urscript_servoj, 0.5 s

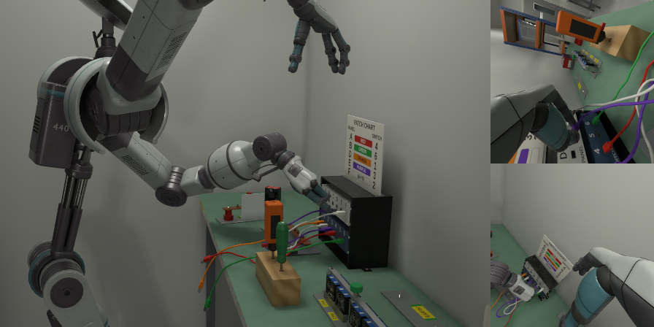R joints 20 122 22 123 108 -66 43, 500 -333 1456, 0 0 -100, 100 0 0, 119, tips 21 -14 152, 30 130 154, 6 130 155. L joints 56 12 -55 108 43 -60 -52, 627 -246 1046, 66 -25 -71, 29 95 -7, 0, tips 22 -43 153, 25 -72 155, 9 -56 78. Torso joints 543. Base. Camera -346 -1419 1470, 50 85 -19, 86 -50 2
servoj([0.3424, 2.1298, 0.3843, 2.1448, 1.8856, -1.1517, 0.7569]) # right
rq_move(0) # right
set_thumb([0.021, -0.014, 0.152]) # right
set_index([0.030, 0.130, 0.154]) # right
set_middle([0.006, 0.130, 0.155]) # right
servoj([0.9693, 0.2101, -0.9532, 1.8815, 0.7546, -1.0439, -0.9033]) # left
rq_move(254) # left
set_thumb([0.022, -0.043, 0.153]) # left
set_index([0.025, -0.072, 0.155]) # left
set_middle([0.009, -0.056, 0.078]) # left
set_torso([0.543])
set_base([0.000, 0.000, 0.0000])

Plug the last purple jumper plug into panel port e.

servoj([1.0015, 0.1926, -0.9549, 1.8335, 0.8007, -1.0622, -0.9206]) # left
set_thumb([0.025, -0.053, 0.150]) # left
set_index([0.026, -0.062, 0.151]) # left
